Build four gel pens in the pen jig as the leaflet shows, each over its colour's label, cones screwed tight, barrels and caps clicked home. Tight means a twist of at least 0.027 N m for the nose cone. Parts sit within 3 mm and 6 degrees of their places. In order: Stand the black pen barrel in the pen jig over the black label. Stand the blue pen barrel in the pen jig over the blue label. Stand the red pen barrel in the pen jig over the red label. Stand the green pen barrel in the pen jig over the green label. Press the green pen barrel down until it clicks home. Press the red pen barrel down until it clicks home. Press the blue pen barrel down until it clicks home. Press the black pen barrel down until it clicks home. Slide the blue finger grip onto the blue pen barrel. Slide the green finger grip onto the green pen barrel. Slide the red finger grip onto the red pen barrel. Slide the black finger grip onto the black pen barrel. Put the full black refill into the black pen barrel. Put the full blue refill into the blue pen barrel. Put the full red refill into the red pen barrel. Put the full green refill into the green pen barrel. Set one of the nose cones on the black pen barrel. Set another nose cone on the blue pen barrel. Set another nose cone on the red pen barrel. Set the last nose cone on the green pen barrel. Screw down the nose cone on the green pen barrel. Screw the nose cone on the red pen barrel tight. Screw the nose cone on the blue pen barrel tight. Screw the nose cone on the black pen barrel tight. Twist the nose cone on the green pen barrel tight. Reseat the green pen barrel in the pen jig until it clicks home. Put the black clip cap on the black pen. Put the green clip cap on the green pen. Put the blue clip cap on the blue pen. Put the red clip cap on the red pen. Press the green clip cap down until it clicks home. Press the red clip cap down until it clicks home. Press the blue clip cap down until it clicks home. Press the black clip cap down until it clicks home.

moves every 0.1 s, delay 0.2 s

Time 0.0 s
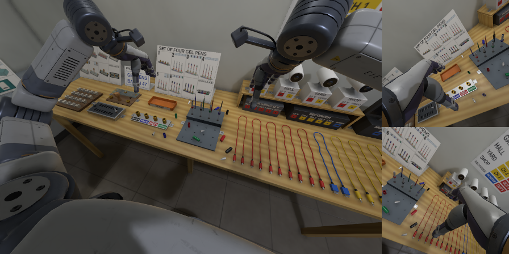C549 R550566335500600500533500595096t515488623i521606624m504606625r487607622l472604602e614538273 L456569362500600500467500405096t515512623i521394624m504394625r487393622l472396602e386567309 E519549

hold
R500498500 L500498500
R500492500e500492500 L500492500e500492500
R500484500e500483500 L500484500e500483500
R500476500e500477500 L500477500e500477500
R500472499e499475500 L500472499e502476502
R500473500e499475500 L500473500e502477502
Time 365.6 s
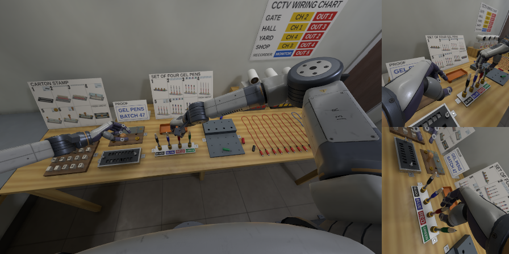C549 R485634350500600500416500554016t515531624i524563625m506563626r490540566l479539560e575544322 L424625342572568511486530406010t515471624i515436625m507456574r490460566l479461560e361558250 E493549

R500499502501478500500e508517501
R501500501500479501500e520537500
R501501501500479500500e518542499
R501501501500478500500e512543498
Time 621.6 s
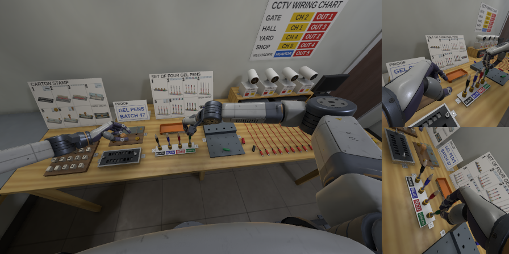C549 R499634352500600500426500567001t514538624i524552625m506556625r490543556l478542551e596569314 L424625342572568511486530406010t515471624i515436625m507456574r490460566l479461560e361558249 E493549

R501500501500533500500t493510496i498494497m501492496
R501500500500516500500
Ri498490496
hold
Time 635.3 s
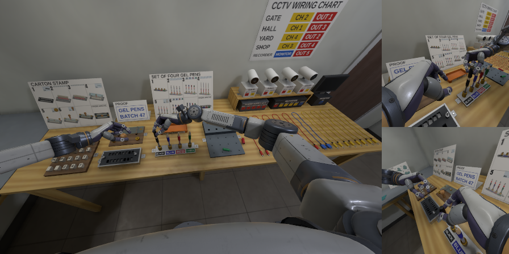C549 R457628349436556446433495574003t516534624i516560626m506544569r490541561l479540556e574593315 L424625342572568511486530406010t515471624i515436625m507456574r490460566l479461560e361558250 E493549

hold
hold
hold
hold
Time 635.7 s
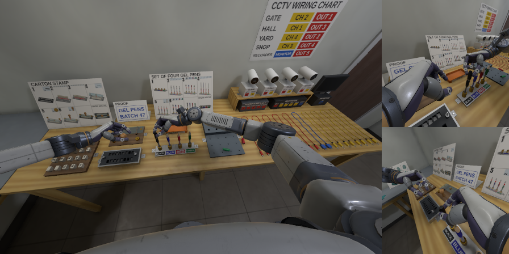C549 R457631349436555446433495574003t516534624i516560626m506544569r490541561l479540556e573594315 L424625342572568511486530406010t515471624i515436625m507456574r490460566l479461560e361558250 E493549

Rt500503499i501497499
Rt499500500i500499500
Rt500498500i500502500
Rt500496500i499504500
Rt500493500i499507500m500500501r500500501l500500501
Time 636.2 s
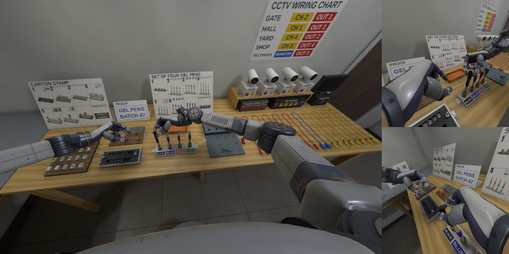C549 R457631349436556446433495574004t516533624i516561626m506544569r490541561l479540556e573594315 L424625342572568511486530406010t515471624i515436625m507456574r490460566l479461560e361558250 E493549

Rt499495500m500500502r500500502l500500502
Ri500503500m500500502r500499503l501499502
Rm500500502r500499503l500500502
Rm500500502l500500502
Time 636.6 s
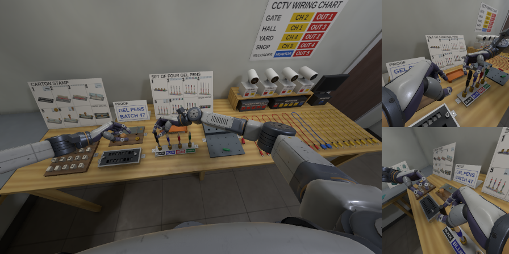C549 R457631348436556446433495574013t516527624i515567626m506544570r490541562l478539556e573594315 L424625342572568511486530406010t515471624i515436625m507456574r490460566l479461560e361558250 E493549

Rm500500502r500500502
Rm500500502
Rm500500502
hold
R502498501
R509489508
R517479515e511486504
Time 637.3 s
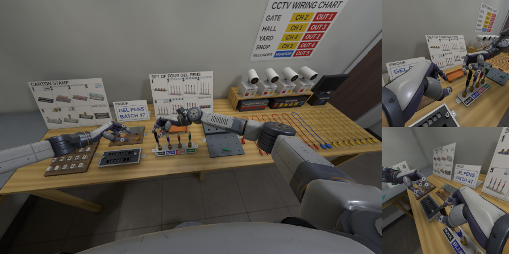C549 R457631348436556446433495574014t515527624i515567626m507544574r490540566l478539559e573594315 L424625342572568511486530406010t515471624i515436625m507456574r490460566l479461560e361558250 E493549

R520473513503499501500e516484503
R518474505507496502500
R519482499511493503500
R521492498514491504500
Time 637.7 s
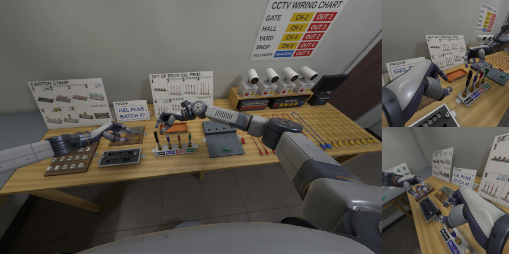C549 R463622353436556447433492573014t515527624i515567626m507544574r490540566l478539559e579589315 L424625342572568511486530406010t515471624i515436625m507456574r490460566l479461560e361558249 E493549

R523499497516490505500
R523499498516490505500
R523499497516489504500
R523500497516489504500
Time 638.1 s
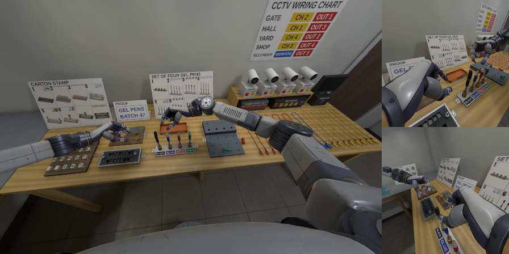C549 R472619352439563452425474561014t515527624i515567626m507544574r490540566l478539559e585593311 L424625342572568511486530406010t515471624i515436625m507456574r490460566l479461560e361558249 E493549

R522500497515488504500
R523499497515488504500e508502495
R523499498515488503500
R523500498515488503500
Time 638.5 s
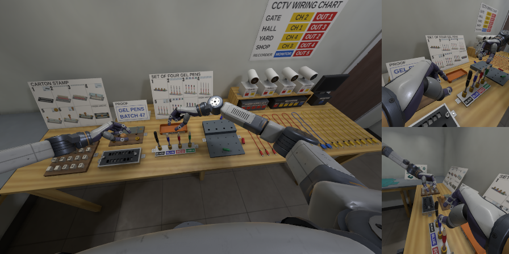C549 R480619351442569457419460544014t515527624i515567626m507544574r490540566l478539559e588596309 L424625342572568511486530406010t515471624i515436625m507456574r490460566l479461560e361558250 E493549

R523500497514488502500
R523500497514487502500
R522499497514487502500
R522499497514486502500
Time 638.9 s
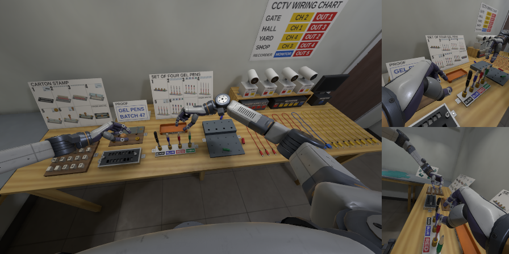C549 R491619350447577464416449517014t515527624i515567626m507544574r490540566l478539559e592596306 L424625342572568511486530406010t515471624i515436625m507456574r490460566l479461560e361558250 E493549

R523499498514486501500
R523499498514486501500
R523499498514486501500
R523500497513486500500e506491502
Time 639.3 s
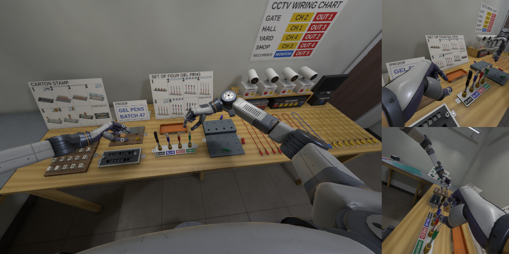C549 R500619349451582471416446490014t515527624i515567626m507544574r490540566l478539559e594595306 L424625342572568511486530406010t515471624i515436625m507456574r490460566l479461560e361558250 E493549

R523500497513486500500
R522500497513486499500
R523499497513485499500
R523499497513485499500
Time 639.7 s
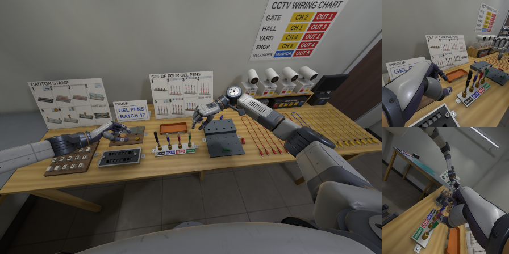C549 R510619348455587478421450464014t515527624i515567626m507544574r490540566l478539559e596592306 L424625342572568511486530406010t515471624i515436625m507456574r490460566l479461560e361558249 E493549

R523499498512485499500
R522500497512485498500
R522500497512484498500
R522500497512484498500
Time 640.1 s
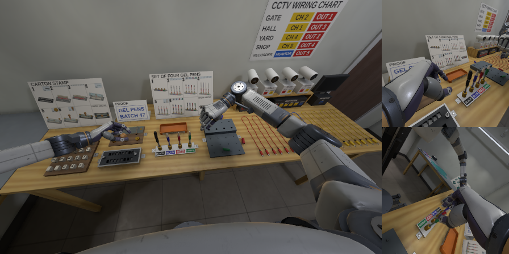C549 R518619348460590484429459443014t515527624i515567626m507544574r490540566l478539559e598590306 L424625342572568511486530406010t515471624i515436625m507456574r490460566l479461560e361558250 E493549

R522500497511484497500e506489501
R522501497511485497500
R521503497511484497500
R520505498511484496500
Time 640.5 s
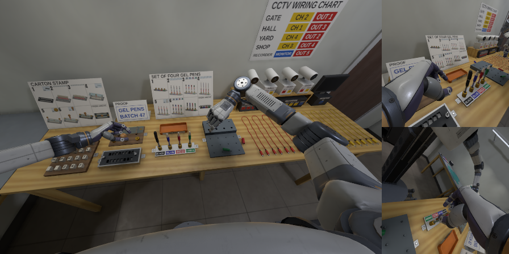C549 R527619347465593492443472423014t515527624i515567626m507544574r490540566l478539559e600587306 L424625342572568511486530406010t515471624i515436625m507456574r490460566l479461560e361558249 E493549

R522510498510485496500
R524516497509487496500
R526529497507489497500
R528540497505491497500
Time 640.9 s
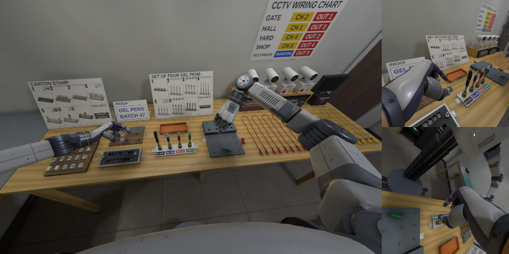C549 R537621346470596500461487409014t515527624i515567626m507544574r490540566l478539559e603584306 L424625342572568511486530406010t515471624i515436625m507456574r490460566l479461560e361558249 E493549

R527547497504493498500e508508490
R523546498504494498500
R518537498503496498500
R512526499502497499500
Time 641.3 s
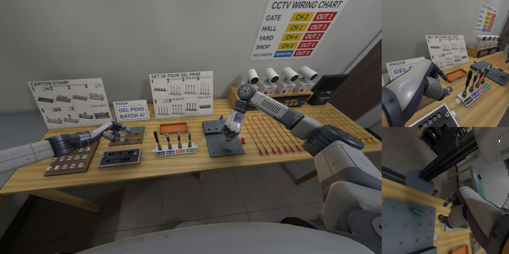C549 R547636345474596504473496404014t515527624i515567626m507544574r490540566l478539559e606587301 L424625342572568511486530406010t515471624i515436625m507456574r490460566l479461560e361558249 E493549

R506514499
hold
R500500500
hold
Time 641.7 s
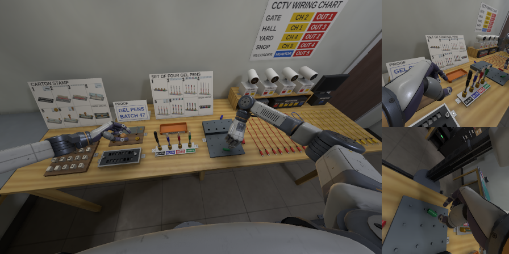C549 R553648344475597505478500402014t515527624i515567626m507544574r490540566l478539559e607590299 L424625342572568511486530406010t515471624i515436625m507456574r490460566l479461560e361558249 E493549

hold
hold
hold
R499500501
R499500503
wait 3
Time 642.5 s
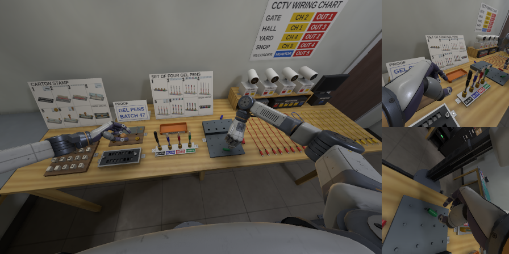C549 R553648345475597505478500402014t515527624i515567626m507544574r490540566l478539559e607590300 L424625342572568511486530406010t515471624i515436625m507456574r490460566l479461560e361558250 E493549

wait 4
R500509500
R500518500
R500524499500499500500
R500523500
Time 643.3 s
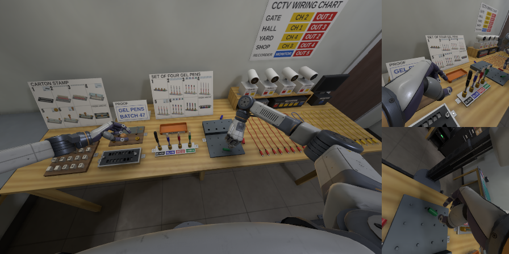C549 R553650345475597505478500402014t515527624i515567626m507544574r490540566l478539559e606591300 L424625342572568511486530406010t515471624i515436625m507456574r490460566l479461560e361558250 E493549

R499521500
R500518500
R500515500
R500510500
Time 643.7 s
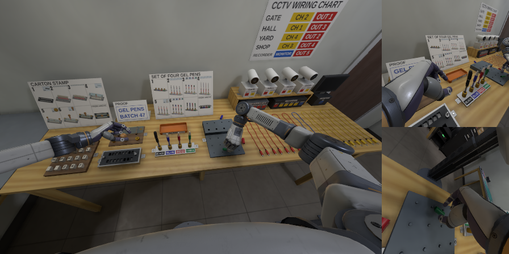C549 R553659345475597505479500402014t515527624i515567626m507544574r490540566l478539559e603594300 L424625342572568511486530406010t515471624i515436625m507456574r490460566l479461560e361558249 E493549

R500506500
R500502500
hold
hold
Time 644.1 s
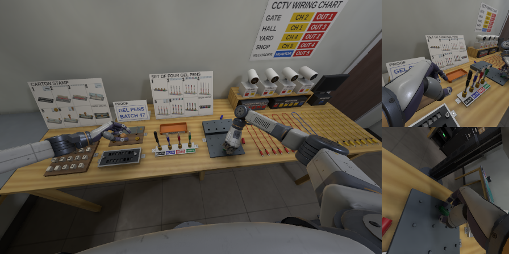C549 R553663345475597505479500402014t515527624i515567626m507544574r490540566l478539559e603595300 L424625342572568511486530406010t515471624i515436625m507456574r490460566l479461560e361558250 E493549

Rt500505500i500494500
hold
Rt500505500i501493500
Rt500504500i501492499
Rt500504500i501492499
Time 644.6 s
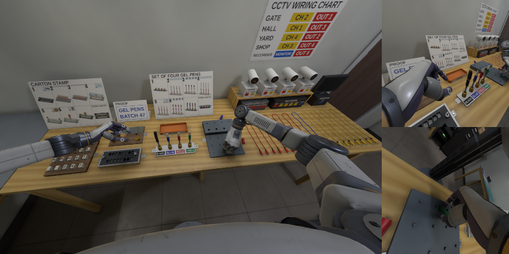C549 R553662345475597505479500402009t515530624i515564626m507544574r490540566l478539559e602595300 L424625342572568511486530406010t515471624i515436625m507456574r490460566l479461560e361558250 E493549

Rt500504500
Rt500502499m500500499r500500499
Rm500500498r500501498l501500499
Rt500502499m500500497l501500498
